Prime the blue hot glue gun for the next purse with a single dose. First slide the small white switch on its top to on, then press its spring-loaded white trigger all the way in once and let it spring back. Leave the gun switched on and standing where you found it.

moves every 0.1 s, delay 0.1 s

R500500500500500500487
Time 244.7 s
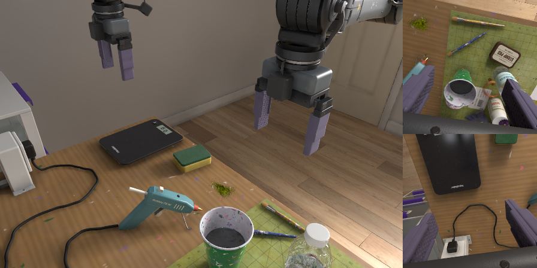C533 R448572433500600500565500424094e505511503 L536574363500600500565500424094e598527428

R500501498495503504500
R500502496487507511500
R501503495479511518500
R501502494472515523500
R502500493469517524500
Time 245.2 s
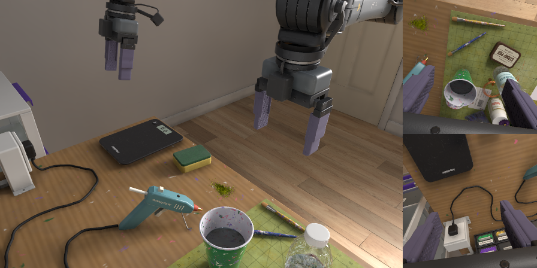C533 R448572431474593473552490415081e518525517 L536574363500600500565500424094e598527428

R503498494469518521500
R504498494468518516500
R504499495468517512500
R506499496468515507500
R506499497468513503500
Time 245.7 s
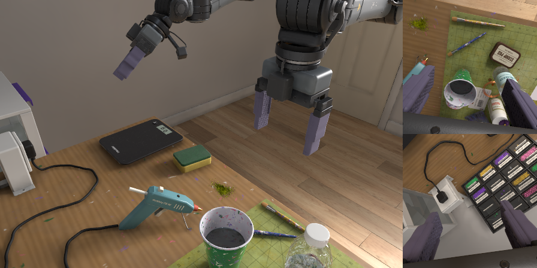C533 R451572428439555443531450419081e538533531 L536574363500600500565500424094e598527428

R507500497468512497500
R508501497468510491500
R509502497469507486500e510500503
R509504497469505481500e502502507
R509503498470504475500e503501503
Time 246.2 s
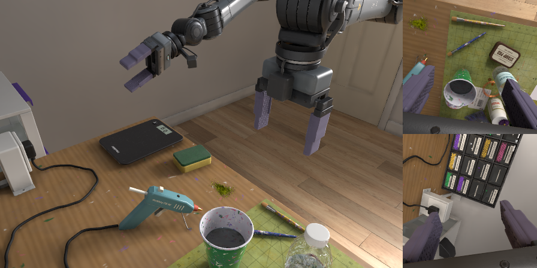C533 R455572426435529430502409460081e547534532 L536574363500600500565500424094e598527428

R510505497472503469500e501501504
R511506497475502464500e500500501
R511507498477502459500e497500502
R512506497481503457500e496500499
R510507498487504457500e493500498
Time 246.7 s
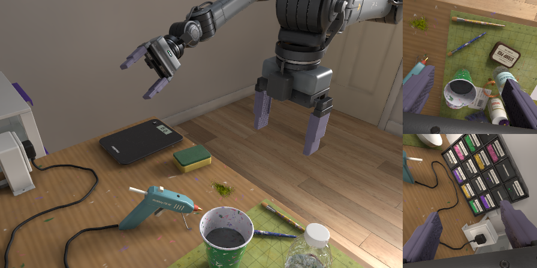C533 R461576425453535419436423503081e547534533 L536574363500600500565500424094e598527428

R508506498491504463500e492500496
R505504499495503473500
R504502499498501484500
hold
R500501501500500499500
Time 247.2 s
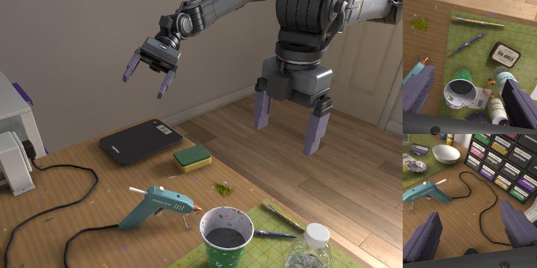C533 R464578424467545417410458512081e545533530 L536574363500600500565500424094e598527428

hold
R500500500
Re497501504
Re492502510
Re488503514
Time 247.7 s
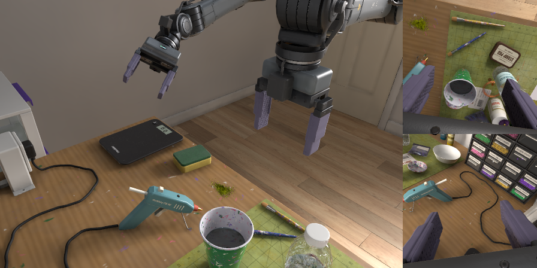C533 R464578424467545417410458512081e543534532 L536574363500600500565500424094e598527428

hold
hold
hold
hold
hold
B501500504
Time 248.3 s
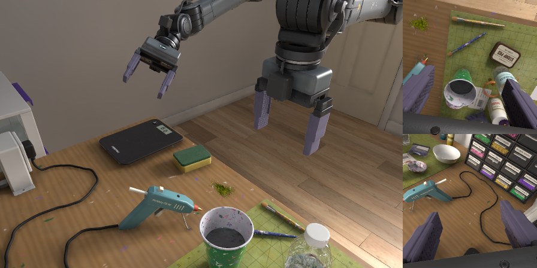C533 R464578424467545417410458512081e541534534 L536574363500600500565500424094e598527428

B504499516
B509499532
B514499548
B517498558
B518498562
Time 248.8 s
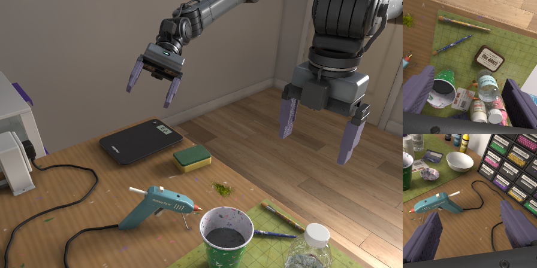C533 R474578401481545413409458498081e534534524 L555574352500600500576500435094e605527427

B517498558
B514499549
B510499536
B505499519
hold
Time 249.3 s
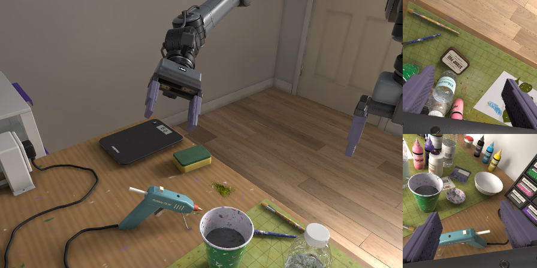C533 R486578382494545411410458485081e527534510 L573574345500600500584500446094e612527426

hold
hold
hold
hold
hold
R500502500 L500502500
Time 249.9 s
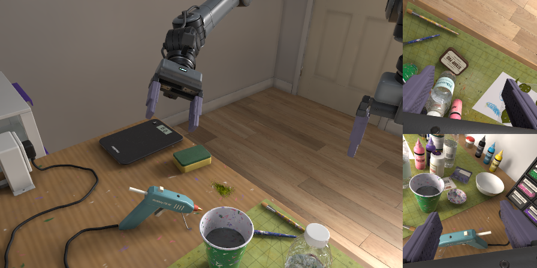C533 R486578383493545411410458485081e527534511 L572574346500600500584500446094e612527426

R500507500e500507500 L500507500e500507500
R500514500e500516500 L500514500e500516500
R500520500e500521500 L500520501e500521500
R500525500e500521499 L500525500e500521500
R500526500e499520499 L500526500e500521501
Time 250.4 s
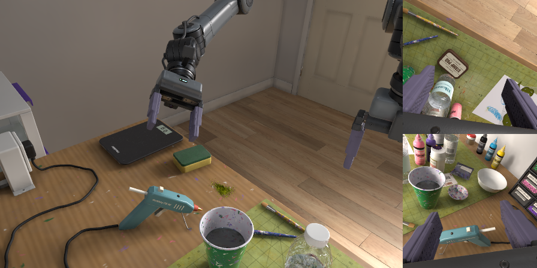C533 R486587383493545411410458485081e526542510 L572583346500600500584500446094e612535426

R500522500e500520500 L500522500e500520501
R500519500e500520500 L500520500e500520500
R500519500e500520500 L500519500e500520500
R500519500e500520500 L500519500e500520500
R500520500e500520500 L500520500e500520500
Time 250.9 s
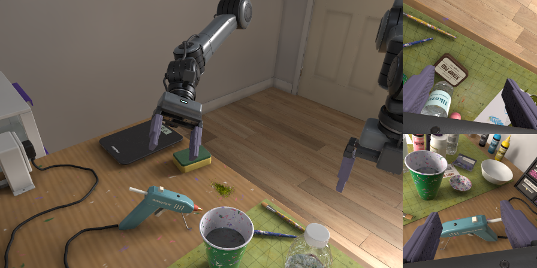C533 R486599383494545411410458485081e526553510 L572595346500600500584500446094e612547427

R500520500e500520500 L500520500e500520500
R500519500e500520500 L500519500e500520500
R500519500e500520500 L500519500e500520500
R500517500e501520501 L500516500e500520499
R500511500e501517501 L500510500e500516499
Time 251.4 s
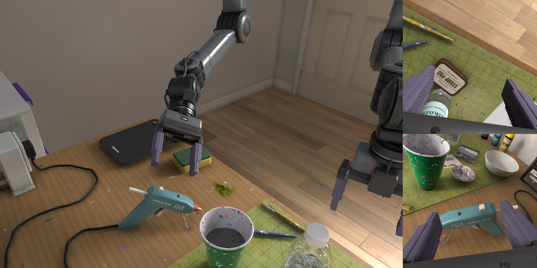C533 R486609383493545411410458485081e526565510 L572606346500600500584500446094e612558427

hold
hold
hold
hold
hold
R501502493 L500501500
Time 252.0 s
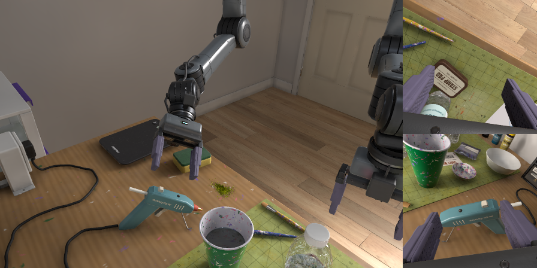C533 R486610383494545411410458485081e527567511 L572606346500600500584500446094e612560426

R501505485500501500500
R502506481
R502506483
R501505487
R502504491
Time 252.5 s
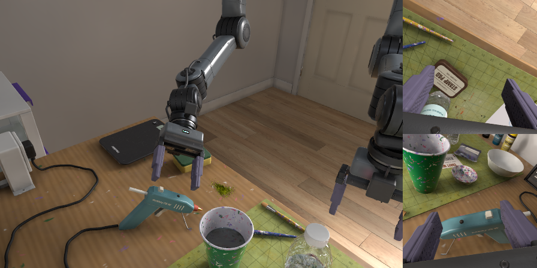C533 R487613375493545411410458486081e525565503 L572606345500600500584500446094e612560426

R504504496
R505504500
R506504501
R507504501
R508505501
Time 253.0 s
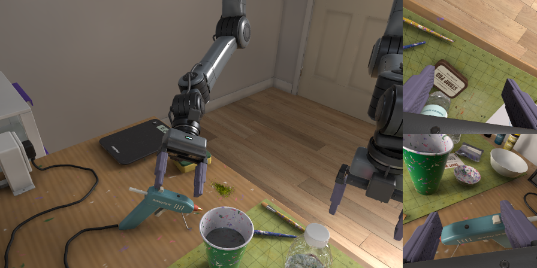C533 R489615373493545411410458486081e526565502 L572606346500600500584500446094e612560426

R508505501
R505503501
hold
hold
hold
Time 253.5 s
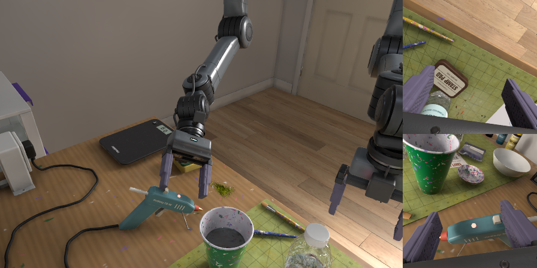C533 R491616373492545411410458486081e527565502 L572606345500600500584500446094e612560426

R500498506
R497495512500499500500
R488495519500499505500
R479500521499500510500
R469512514498500513500
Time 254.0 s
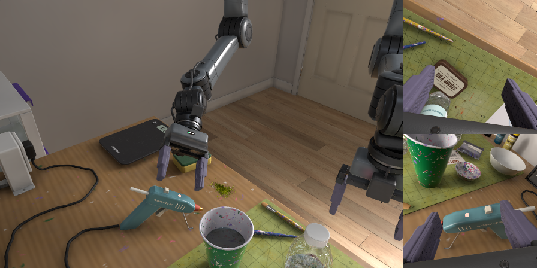C533 R486615381490544411414451486081e527566509 L572607346500600500584500446094e612560426

R463522505497500514500
R470519497497500513500
R483514495498500511500
R494508496499500507500
hold
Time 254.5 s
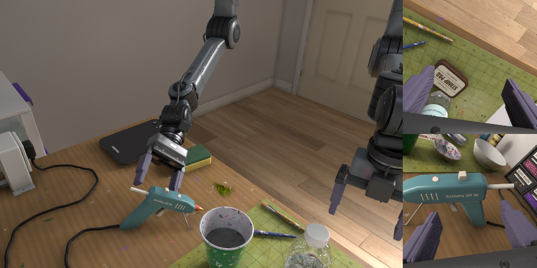C533 R473624380481537409427433488081e517565505 L573606345500600500584500446094e612560426

R500500500
hold
R500501499
R500503494
R499505488
R497505484
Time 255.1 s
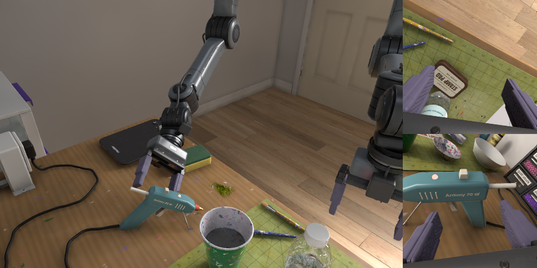C533 R473625379481537409427433488081e516564502 L572607346500600500584500446094e612560426

R496506485
R497505488
R499504492
R499502496
hold
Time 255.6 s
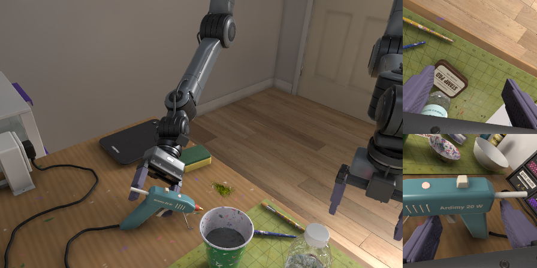C533 R472627372481537409427433488081e512561494 L572606345500600500584500446094e612560426

R500500500
hold
R500500500500500500493
hold
hold
hold
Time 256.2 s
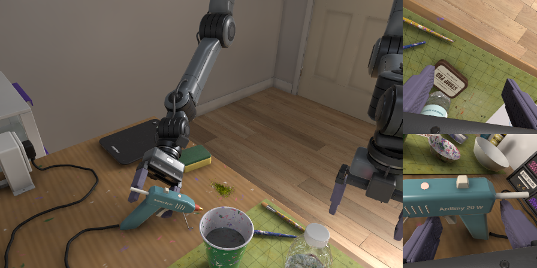C533 R472627372481537409427433488074e512561494 L572607346500600500584500446094e612560426

R500500500500500500493
hold
R500500500500500500493
hold
R500499500500500499493
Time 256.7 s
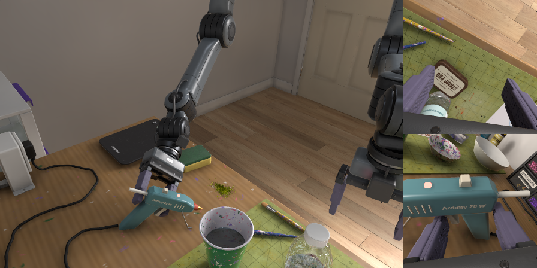C533 R472627372481537409427433488061e512561494 L572607346500600500584500446094e612560426

hold
R500500500500500500493
hold
R500501500500500500493
hold
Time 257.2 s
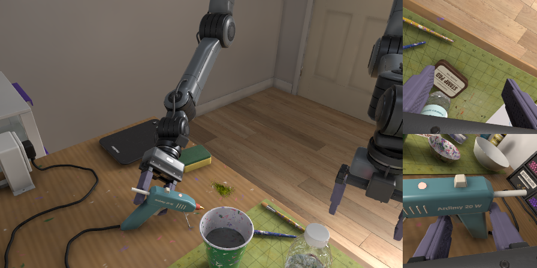C533 R472627372481537409427433488052e512561494 L572607346500600500584500446094e612560426

hold
hold
R500500500501500500529
hold
hold
hold
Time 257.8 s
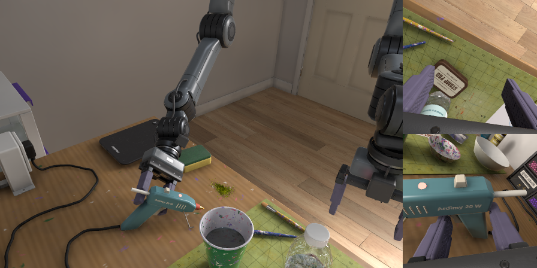C533 R472627372481537409427433488053e512561494 L572607346500600500584500446094e612560426

hold
hold
hold
hold
R501498504
R503495512
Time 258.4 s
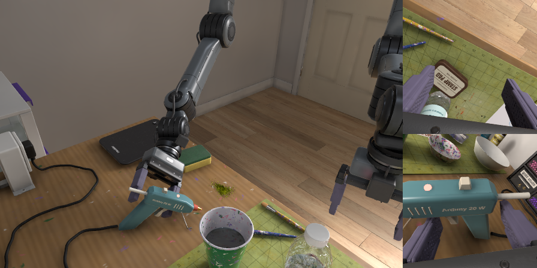C533 R472627372481537409427433488080e513562495 L572606345500600500584500446094e612560426

R505492521e510511529
R506488528e513512537
R506478532e518512542
R507467534e521509545
R507459533e520505542
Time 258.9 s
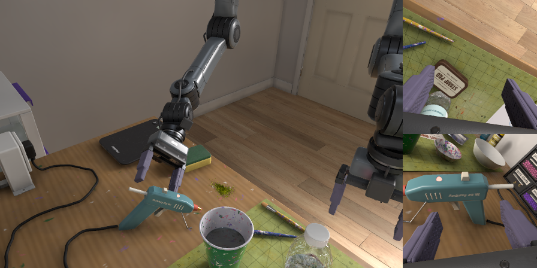C533 R475618386481538409426433487080e522568516 L572607346500600500584500446094e612560426

R506455528e517502536
R504458521
R503466514
R502478508
R500491503
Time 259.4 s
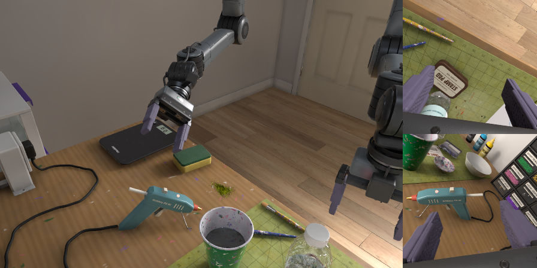C533 R478597399481538409426433487080e528568529 L572607346500600500584500446094e612560426

hold
R500500499
hold
hold
hold
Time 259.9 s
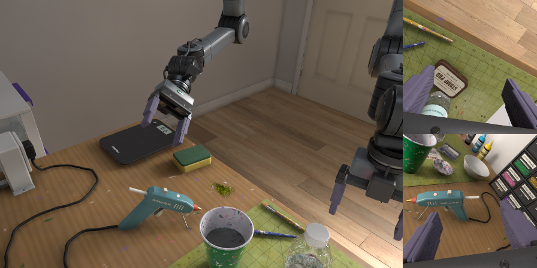C533 R478596399481538409427433488080e528568529 L572606346500600500584500446094e612560426

hold
hold
hold
hold
hold
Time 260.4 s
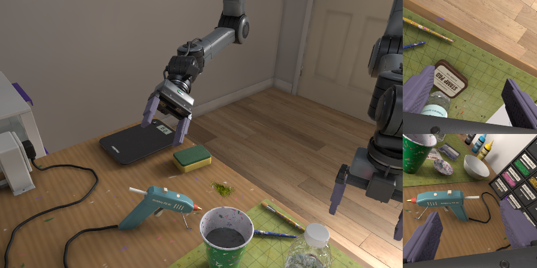C533 R478596399481537409427433488080e528568529 L572607346500600500584500446094e612560426

done
